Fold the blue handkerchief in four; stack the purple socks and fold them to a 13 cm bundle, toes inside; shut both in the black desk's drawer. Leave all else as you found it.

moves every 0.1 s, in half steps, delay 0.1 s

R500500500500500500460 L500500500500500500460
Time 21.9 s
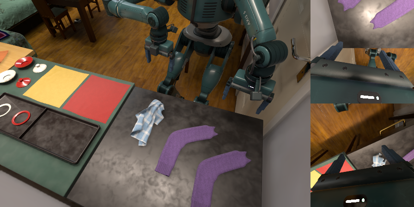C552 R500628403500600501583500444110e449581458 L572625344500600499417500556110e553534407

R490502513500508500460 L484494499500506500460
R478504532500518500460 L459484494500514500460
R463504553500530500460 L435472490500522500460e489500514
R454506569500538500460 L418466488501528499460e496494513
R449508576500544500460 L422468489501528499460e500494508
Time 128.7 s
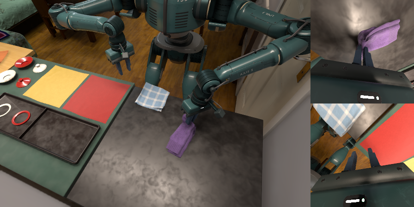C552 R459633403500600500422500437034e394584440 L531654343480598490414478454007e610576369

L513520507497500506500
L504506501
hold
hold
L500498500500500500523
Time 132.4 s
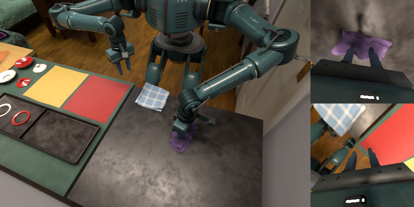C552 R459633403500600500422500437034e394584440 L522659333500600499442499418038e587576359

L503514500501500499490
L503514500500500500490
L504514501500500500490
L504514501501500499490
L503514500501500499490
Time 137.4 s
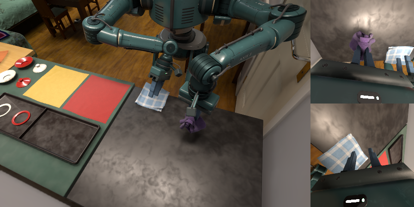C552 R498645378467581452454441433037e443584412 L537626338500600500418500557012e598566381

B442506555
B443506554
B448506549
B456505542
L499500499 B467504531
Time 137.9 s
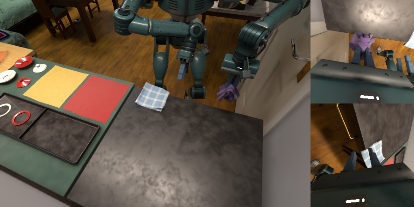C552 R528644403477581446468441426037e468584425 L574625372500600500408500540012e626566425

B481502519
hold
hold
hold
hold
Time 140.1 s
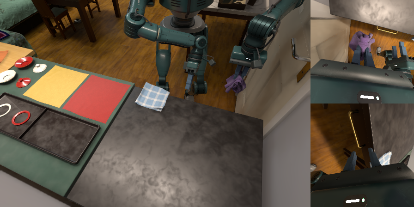C552 R534663393478581445471441425037e476595428 L580625377500600500407500537012e630566433

R513580463
R506568467
R496556469
R491544472
R492532479
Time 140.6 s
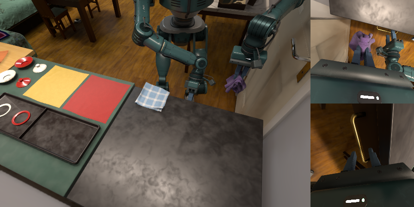C552 R535682383478581445471441425037e482604430 L580625377500600500407500537012e630566433

R495516487
R498506496
hold
R500500500500500500463
hold
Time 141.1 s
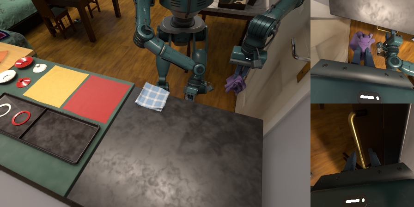C552 R534685381479581445471441425037e482606431 L580625377500600500407500537012e630566433

hold
hold
hold
hold
hold
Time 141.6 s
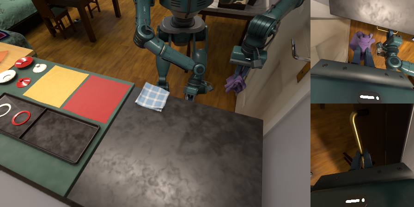C552 R535685381479581445471442424010e482606431 L580625377500600500407500537012e630566433

hold
R500496503
R506496514
R514496538
R523496560
R527496576
R530496581
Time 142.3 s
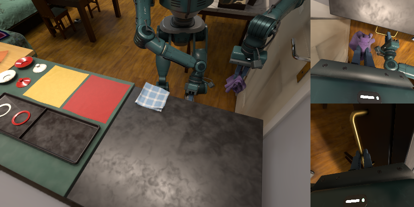C552 R538685391479581445471441425010e484607431 L580625377500600500407500537012e630566433

R532496586
R530496584
R532496583
R530496584
R532496586
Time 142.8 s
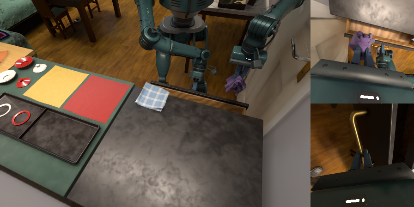C552 R547685414479581445471441425010e491612434 L580625377500600500407500537012e630566433

R530496584
R527498573
R521498556
R514498538
R508498524
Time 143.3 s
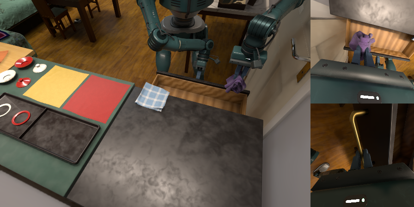C552 R554685432479581445471441425010e500616438 L580625377500600500407500537012e630566433

R505498513
hold
hold
hold
R500498503500500500520
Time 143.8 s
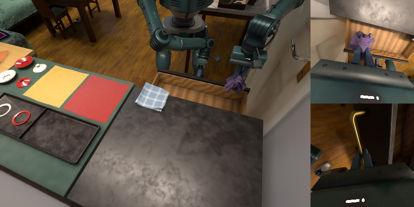C552 R555685434479581445471441425010e500617438 L580625377500600500407500537012e630566433

hold
R500498500
hold
hold
hold
R502490504508500497500 L499514504
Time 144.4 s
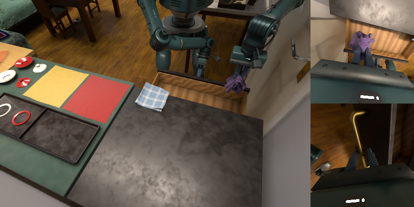C552 R555685435479581445471441425030e501617438 L580625377500600500407500537012e630566433

R503474511522500491500 L497540509
R493454510532500487500 L495568511500498500500
R473432502536500485500 L495588514
R453420488525500491536 L495594514499498501500e501534496
R440422473507500498500 L496592510
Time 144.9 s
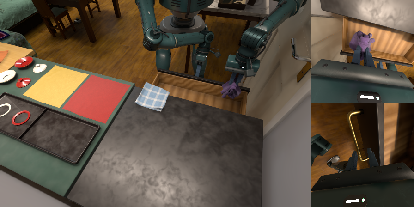C552 R551672436488593466466464413030e485609432 L579642380500600500407500536012e631574432

R433426463490500504500e440436479 L497588506
R430430458482500508500e447420480 L500586503
R425440454478500509500e453412486 L499584501
R418454452475502512500e452420493 L496582502
R415472450468502513500e450444500 L485570505
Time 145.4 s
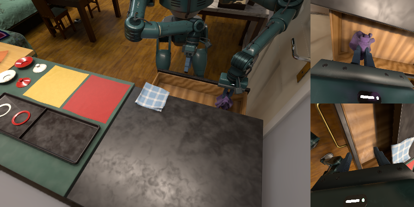C552 R532654425483587454469451418066e469589428 L578666382500600500407500536012e628585430

R411490446461502515500e460456504 L469550512
R408506446458500515500e475460503 L457534517497500492500
R410520447459500517500e477480503 L454526517492500482500
R423526454468500513500 L457526517489500473500
R444526466478500509500 L462526514488500469500
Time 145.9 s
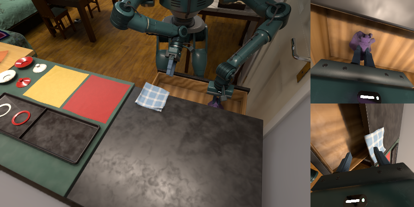C552 R507654411472562427478422442066e460582430 L568679385509599496407510536012e615590426

R464520480486500506500 L469530512489500468500
R478512488492502503500 L473532511489498468500
R489506495496502502500 L479528508489500471500
L485522505491500478500
R500500500 L490514504494500486500
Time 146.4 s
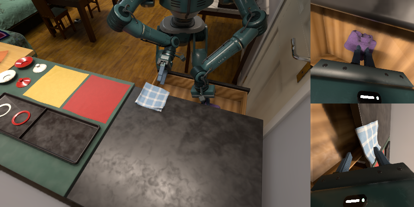C552 R499658407470553421481415450066e458584430 L561687388537592486414540533012e595596425

L496506502
hold
hold
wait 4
L499502499
hold
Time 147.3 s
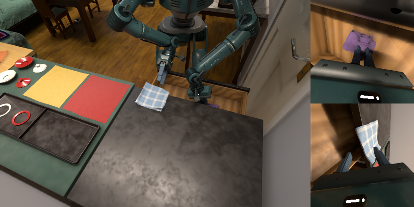C552 R499658407470554421481416450066e458584430 L560688388540590484416543532012e593596425

hold
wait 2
L503496500500500497500
L508482497497500492500
L514468494494500486500
L525460491494500483500e497468497
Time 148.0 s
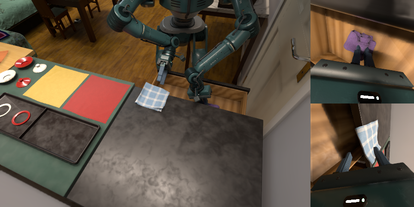C552 R499658407470554421481416450066e458584430 L561685388544588483417547531012e593594424

L538462486494500483500
L549474483495500482500
L555482480495500482500e520508500
L550486482494500486500
L538492486494500489500
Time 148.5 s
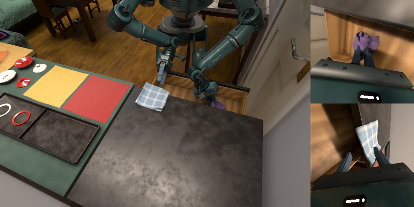C552 R499658407470554421481416450066e459584430 L573677383557579479426561528012e597591424

R500500500 L507502496
L480516506
L466524512
L461526515
L458526518501500501500
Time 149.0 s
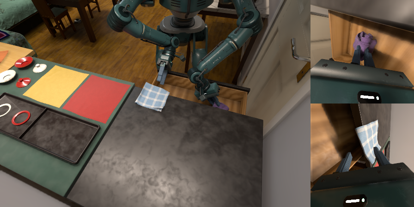C552 R499658407470554421481416450066e459584430 L571681384560577477428564527012e591596425

L458524515502500504500
L464522512502500507500
L469520512503500508500
L476516508503500508500
L485510505
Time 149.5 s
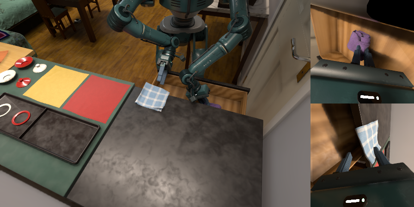C552 R499658407470554421481416450066e459584430 L561687388555581479425559528012e586600426

L494504503500500503500
L499502501
hold
hold
hold
R492514479 L500496500504500507523
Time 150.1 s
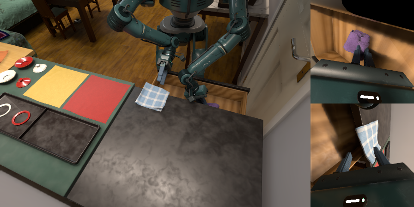C552 R499658407470554421481416450066e459584430 L559688388554582479423558528012e586601426

R483526457 L500492500507500515500e527480492
R480520445 L500488500506500520500
R479510444500500500484 L500486500508500521500
R483502457 L497482500511500527500
R489498471500498500471 L496480502512500531500
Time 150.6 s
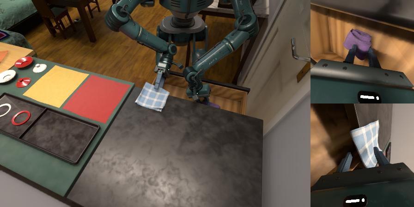C552 R494662394469553421481415450058e455583431 L559685389540591485415542532035e597596425

R497496489 L496476502512500534500
R500496503500500500472 L496474502512500534500
R503492506 L496464502512500531500
R503490506497500500473 L499450501511500527500
R502490504 L506426497506500520500e544464506
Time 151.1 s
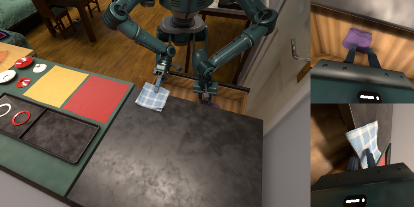C552 R494662394470554422481416449014e454583431 L558676389510599496407511535035e614592426

R502490504 L510406496503500511500e538448506
R502496504 L514398491504500507500e534448508
R503502508 L518404484503498506500e526454508
L525418463502490504500
R502500504 L535434440501482501500
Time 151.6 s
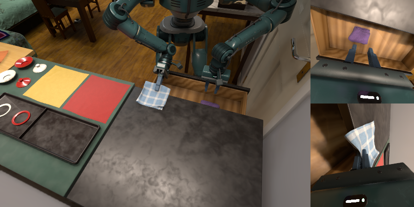C552 R495660395470553421481415451003e455582431 L561651386500600499406500534035e622579428

L542448424503478500500
L545452415500476500500
L546452414499476499500
L543456417499478499500
L535464431499482499500
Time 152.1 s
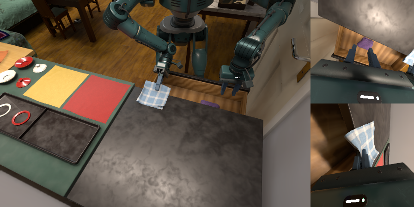C552 R495660395470553421481415451003e455582431 L573636364500600500401500513035e614576426

L527474448499486499500
L518484467499490499500
L509492481
L505496491499498499500
hold
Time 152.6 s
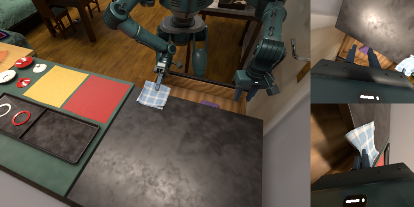C552 R495660395470553421481415451003e455582431 L578630354500600500400500504035e605576424

hold
hold
R498488496517500494500
R497474492536500488500
R494460489546500483500
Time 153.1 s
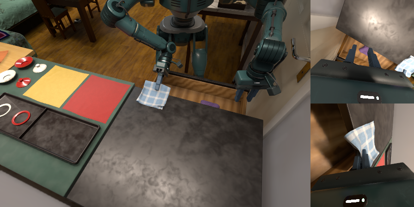C552 R494657394472564429477423440003e450576433 L579630354500600499400500503035e605576424

R497454489552500480500
R503450491553496482500e461440532
R507448496552488483500e474450528
R513448501549476489500
R520448505545464493500
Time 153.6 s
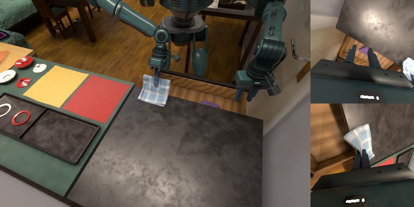C552 R495644393489593466476464410003e440562442 L579630354500600499400500503035e605576424

R524448509541458495500
R527450509540456496500
R537458508535454498500
R551468504528452499500
R565480498517448500500
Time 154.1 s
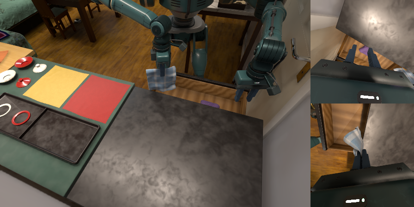C552 R505631394500600498516498401003e446560439 L578630354500600499400500503035e605576424

R575488494506444500500
R582494492500442500500
R587496489497440500500
R589498491497442500500
R589498491500442500500
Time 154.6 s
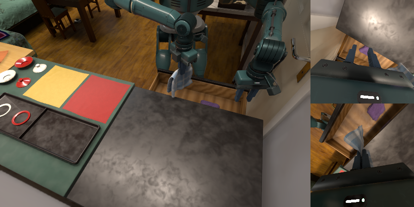C552 R528629392500600500566500425003e465563431 L579630354500600499400500503035e605576424

R589498491500442500500
R588502492499444499500
R574518504499454499500
R557540518499466499500e547516497
R536564523499482499500
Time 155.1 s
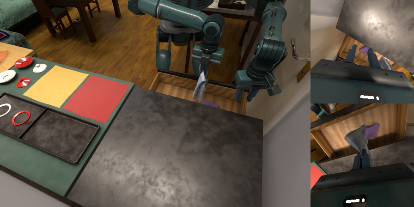C552 R550633392500600500593500462003e484568428 L579630354500600499400500503035e605576424

R516582521
R505592513
R500592506
R496590502
R489582503
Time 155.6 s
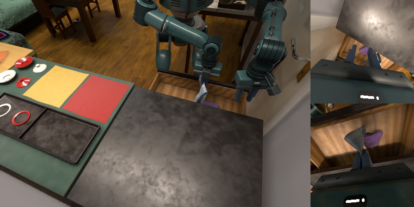C552 R552657395501600501593500464003e487580427 L579630354500600499400500503035e605576424

R472560509499500499500
R454540517498500496500
R441534521497500489500
R435538521492500482500
R438546521491500475500
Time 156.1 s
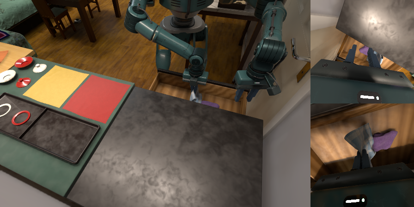C552 R539671400509600497593490464003e470585428 L579630354500600499400500503035e605576424

R441556521491500472500
R445562520488500469500
R450564518488500469500
R459558517491500472500e433538536
R471546511491500478500e453530529
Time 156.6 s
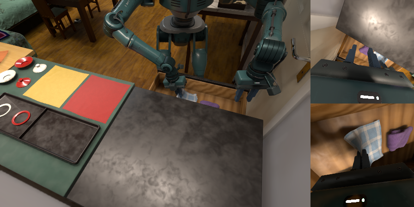C552 R525687405536592487586462467003e446595436 L578630354500600499400500503035e605576424

R485524505495500487500
R494508503498500496500
L500500500
hold
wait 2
R500500497
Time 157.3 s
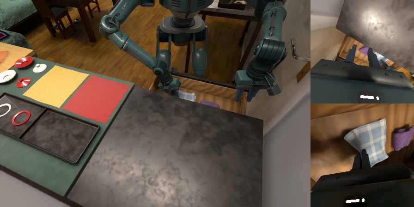C552 R523690406542590485584456468003e443598439 L578630354500600499400500503035e605576424

hold
hold
hold
R500498500500500500512
R497496500500500503500
R485498505504500510500
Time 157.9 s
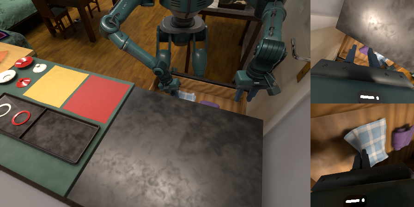C552 R523690406541590485584456468009e443597439 L578630354500600499400500503035e605576424

R472498509508500518500
R469484512509500525500
R475466512511500527500
R482444510509500525500
R489428509509500525500
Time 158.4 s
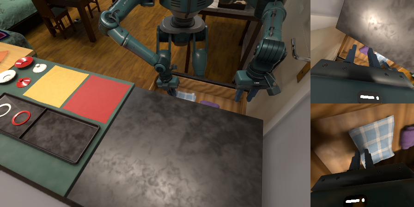C552 R516684409523597492591476465015e445589436 L578630354500600499400500503035e605576424

R493414513509500525500
R498408520509500522494e520430491
R509420531506500520500
R527440545500500517500
R545460560495500511500
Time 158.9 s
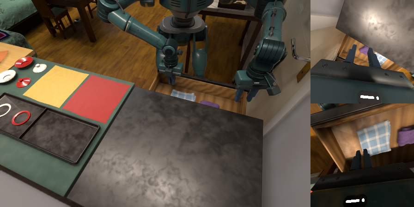C552 R516662414502600498593498464007e451572433 L578630354500600499400500503035e605576424

R558474569489500506500
R563482571487500505500
R560490571487500505500
R550514567487500505500
R537540560486500503500
